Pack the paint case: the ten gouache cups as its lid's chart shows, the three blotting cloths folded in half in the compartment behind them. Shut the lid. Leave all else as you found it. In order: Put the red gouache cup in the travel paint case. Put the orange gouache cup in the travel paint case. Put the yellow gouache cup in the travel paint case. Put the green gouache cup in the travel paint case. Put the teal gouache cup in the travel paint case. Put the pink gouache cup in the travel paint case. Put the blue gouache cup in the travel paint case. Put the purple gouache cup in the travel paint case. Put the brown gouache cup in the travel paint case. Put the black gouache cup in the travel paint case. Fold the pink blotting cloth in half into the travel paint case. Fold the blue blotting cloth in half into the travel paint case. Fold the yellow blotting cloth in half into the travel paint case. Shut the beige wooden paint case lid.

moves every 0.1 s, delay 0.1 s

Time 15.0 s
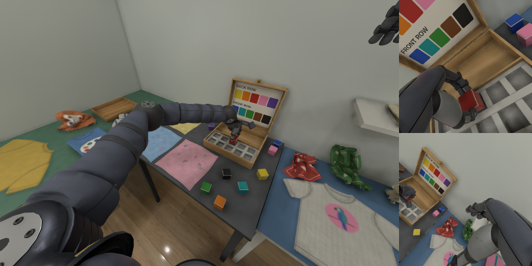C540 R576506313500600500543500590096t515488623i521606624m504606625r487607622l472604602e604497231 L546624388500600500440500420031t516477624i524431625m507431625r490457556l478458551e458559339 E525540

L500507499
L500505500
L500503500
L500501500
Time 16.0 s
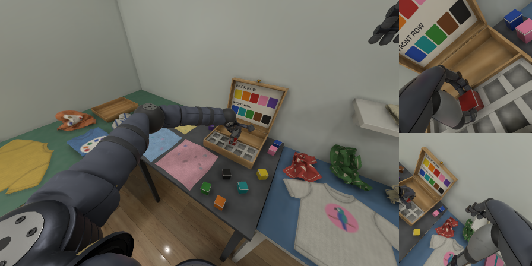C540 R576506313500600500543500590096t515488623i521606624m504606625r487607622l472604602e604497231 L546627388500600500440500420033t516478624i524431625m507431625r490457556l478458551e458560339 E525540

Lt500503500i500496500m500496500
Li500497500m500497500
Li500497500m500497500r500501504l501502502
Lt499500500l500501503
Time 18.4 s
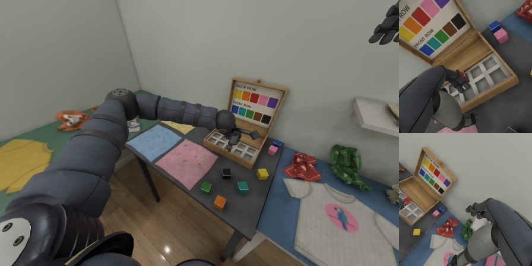C540 R576506313500600500543500590096t515488623i521606624m504606625r487607622l472604602e604497231 L535612355501600501444501417046t515484624i524423625m506423625r490460566l479461560e440549339 E525540

L484501454499498501500e493496499
L485501455499498500500t500501500i500499500m500498500e496496499
L485501455i500499500m500499500e500498499
L484502454499499501500t500502500i500499500m500499500
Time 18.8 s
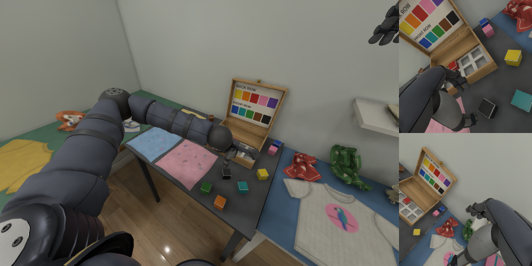C540 R576506313500600500543500590096t515488623i521606624m504606625r487607622l472604602e604497231 L529612338501600501446501416048t515484624i524422625m506421625r490460566l479461560e438548339 E525540

L484501455499498501500i500499500
L485501455500498501500i500498500m500499500
L485501455500498500500e515499502
L487506460m500499500
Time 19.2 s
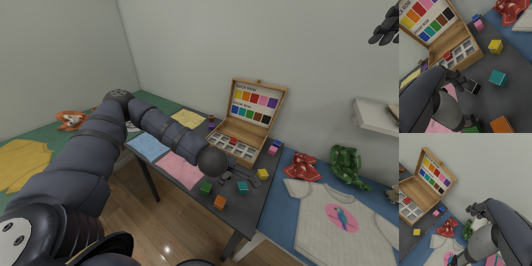C540 R576506313500600500543500590096t515488623i521606624m504606625r487607622l472604602e604497231 L521613316501600500448501414051t515486624i524420625m506421625r490460566l479461560e442549340 E525540

L490514470
R500500500 L494520482
L497521492
L499517498500499501500
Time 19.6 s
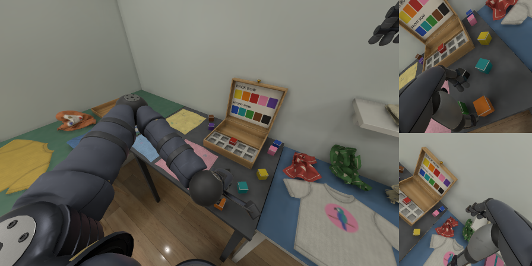C540 R576506313500600500543500590096t515488623i521606624m504606625r487607622l472604602e604497231 L518619307500600500448500414051t515486624i524420625m506420625r490460566l479461560e447553340 E525540

L500512500
L501506500500500500500
L500502500
hold
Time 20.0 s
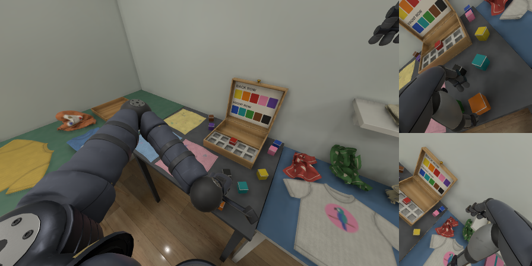C540 R576506313500600500543500590096t515488623i521606624m504606625r487607622l472604602e604497231 L518623307500600500449500414051t515486624i524420625m506420625r490460566l479461560e448557340 E525540

hold
L500500500
L501502500
L501505500
L500509500e502503500
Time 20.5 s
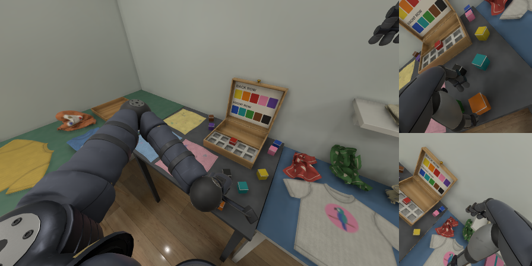C540 R576506313500600500543500590096t515488623i521606624m504606625r487607622l472604602e604497231 L518624307500600500449500414051t515486624i524420625m506420625r490460566l479461560e448557340 E525540

L501514500e503507500
L501517500e503509500
L501517499
L500513499
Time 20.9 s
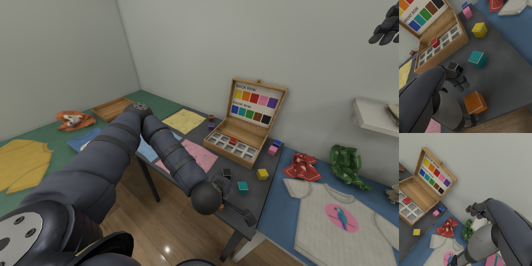C540 R576506313500600500543500590096t515488623i521606624m504606625r487607622l472604602e604497231 L518630307500600500449500414051t515486624i524420625m506420625r490460566l479461560e450561340 E525540

L500508500
L500505500
hold
hold
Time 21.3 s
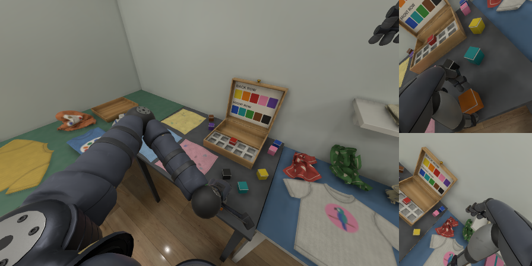C540 R576506313500600500543500590096t515488623i521606624m504606625r487607622l472604602e604497231 L518634307500600500449500414051t515486624i524420625m506420625r490460566l479461560e450563340 E525540

hold
Lt500491500i500508500m500508500
Lt500488500i500512500m500512500
Lt500488500i500512500m500512500
Lt501500500i500500499m500500499
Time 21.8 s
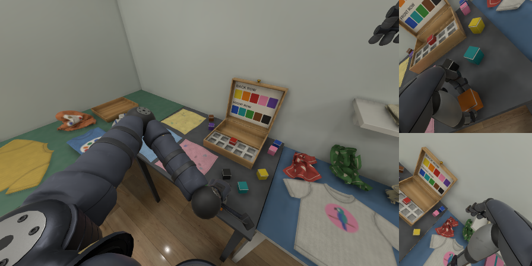C540 R576506313500600500543500590096t515488623i521606624m504606625r487607622l472604602e604497231 L518634307500600500449500414033t515478625i524429626m506429626r490460566l479461560e450563340 E525540

Lt501495499i500501499m500501499r500500499l500500499
Lt501489497i499503499m500504498r500500497l500500497
Lt501487497i499507499m500506498l501500497
Lm500506498r500500497
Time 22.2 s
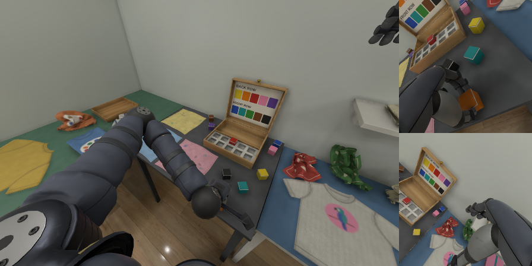C540 R576506313500600500543500590096t515488623i521606624m504606625r487607622l472604602e604497231 L518634307500600500449500414032t515476624i523429625m506429625r490460564l479461558e450563340 E525540

Lt500488497i499508498m500508498r500500497l501499497
Lr500500497
Li500508499r500500497l500500498
Li500507499m500506498r500500497l500500498
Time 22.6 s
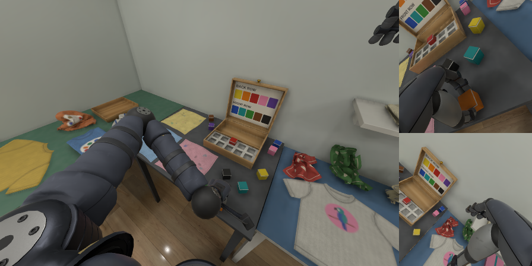C540 R576506313500600500543500590096t515488623i521606624m504606625r487607622l472604602e604497231 L518634307500600500449500414031t515476624i523430625m506430625r491460560l479460554e450563340 E525540

hold
L500498500
L500494500r499499498l500499499
L500488500
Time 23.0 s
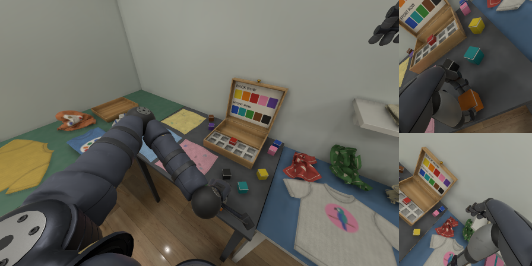C540 R576506313500600500543500590096t515488623i521606624m504606625r487607622l472604602e604497231 L518633307500600500449500414031t515476624i524430625m507430625r490460558l479460553e450563340 E525540

L500482500
L500476500500501500500t501487497r500498499l500499499
L500470500e497478501
L500468500e497475500
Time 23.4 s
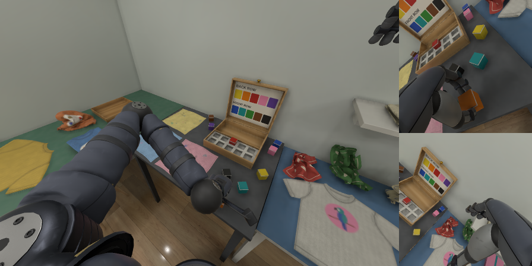C540 R576506313500600500543500590096t515488623i521606624m504606625r487607622l472604602e604497231 L518623307500600500448500414031t515476624i524430625m507430625r490458556l478459551e449556340 E525540

L500467501e494476500
L501470508e488479499
L504474521500501500500e481481497
L506483533e475487497
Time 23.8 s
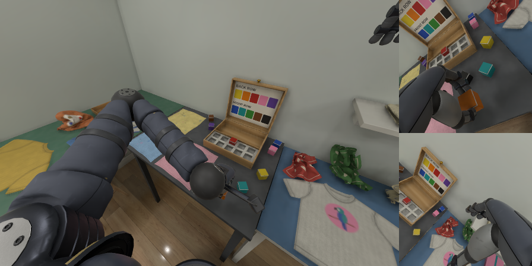C540 R576506313500600500543500590096t515488623i521606624m504606625r487607622l472604602e604497231 L519611309500600500448500415031t515476624i524430625m507430625r490458556l478459551e446548340 E525540

L508492543500501500500
L509498547500502500500
L509500548
L509500548500501500500e489500498
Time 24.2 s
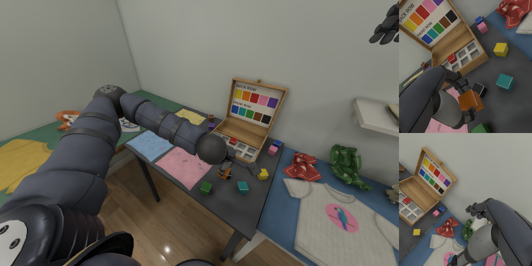C540 R576506313500600500543500590096t515488623i521606624m504606625r487607622l472604602e604497231 L522607328500600500446500416031t515476624i524430625m507430625r490458556l478459551e436546339 E525540

L509500548500501500500e493499499
L509499549e496502500
L509500548501501499500e500502500
L510500548501502499500
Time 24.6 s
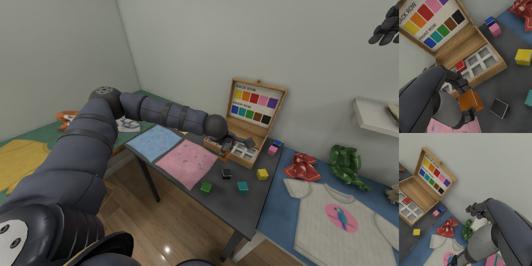C540 R576506313500600500543500590096t515488623i521606624m504606625r487607622l472604602e604497231 L526608349500600499445499416031t515476624i524430625m507430625r490458556l478459551e433546338 E525540

L510499548
L509499548500501500500t502487497r500499499
L509500547500501500500e515503503
L510500547501502500500e518503503
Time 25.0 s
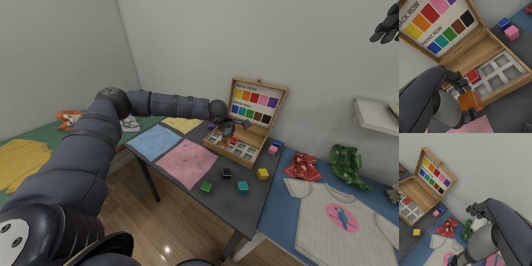C540 R576505313500600500543500590096t515488623i521606624m504606625r487607622l472604602e604497231 L531607370500600499443499418031t515476624i524430625m507430625r490457556l478459551e436547339 E525540

L510500548e519503502
L509503545501501499500
L508508540
L506514529500501500500
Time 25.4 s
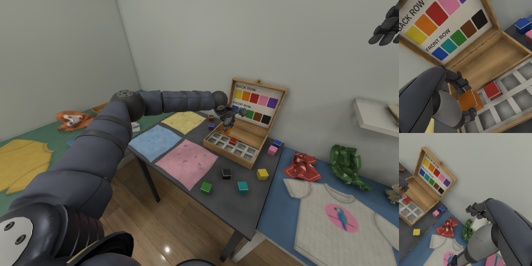C540 R576506313500600500543500590096t515488623i521606624m504606625r487607622l472604602e604497231 L535609392500600500441500419031t515476624i524430625m507430625r490457556l478459551e447551340 E525540

L503520514
L501522503
L500520500
L500514500
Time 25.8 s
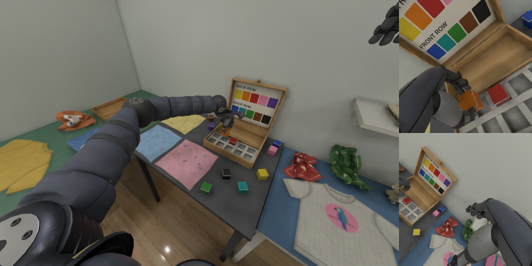C540 R576506313500600500543500590096t515488623i521606624m504606625r487607622l472604602e604497231 L536617396500600500441500420031t515476624i524430625m507430625r490457556l478459551e450555340 E525540

L500510499
L501505499
hold
hold
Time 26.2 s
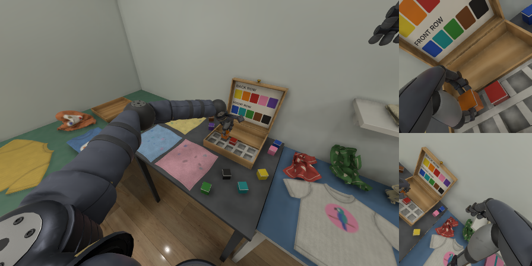C540 R576506313500600500543500590096t515488623i521606624m504606625r487607622l472604602e604497231 L536621396500600500441500420031t515476624i524430625m507430625r490457556l478459551e451558340 E525540

hold
L499501500
L499502500
L499505499e500498500
L499507499
L500507499
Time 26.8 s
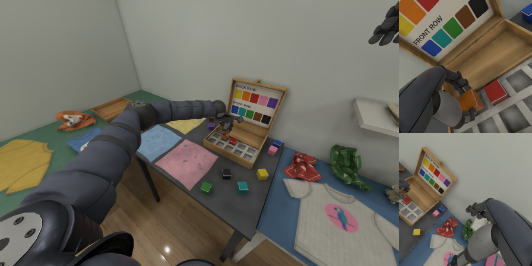C540 R576506313500600500543500590096t515488623i521606624m504606625r487607622l472604602e604497231 L536622396500600500441500420031t515476624i524430625m507430625r490457556l478459551e451558340 E525540

L500508500
L500508500
L500507500
L500505500
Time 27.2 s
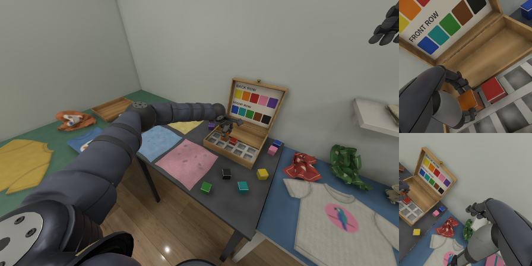C540 R576506313500600500543500590096t515488623i521606624m504606625r487607622l472604602e604497231 L536625395500600500441500420031t515476624i524430625m507430625r490457556l478459551e451559340 E525540

L500503500
hold
hold
hold
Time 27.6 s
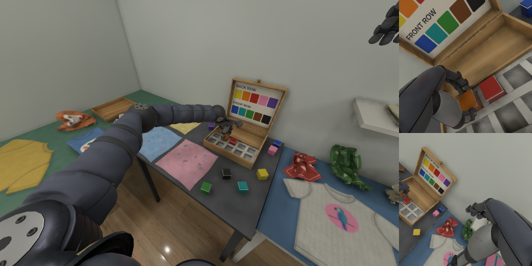C540 R576506313500600500543500590096t515488623i521606624m504606625r487607622l472604602e604497231 L536627396500600500441500420031t515476624i524430625m507430625r490457556l478459551e452560340 E525540

Lt500494499i500503499m500503499
Lt500499500i500501500m500501500
Lt500501500i500499500m500499500
Lt500502500i500497500m500497500
Lt500503500i500496500m500496500
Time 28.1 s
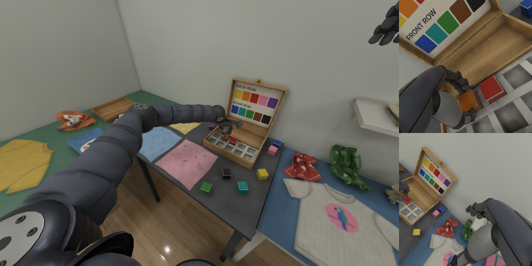C540 R576506313500600500543500590096t515488623i521606624m504606625r487607622l472604602e604497231 L536627396500600500441500420035t515479624i524428625m507428625r490457556l478459551e452560340 E525540

hold
Lr500501502l500501502
Lr500502506l501502505
Lt500501500r500501505l500501504
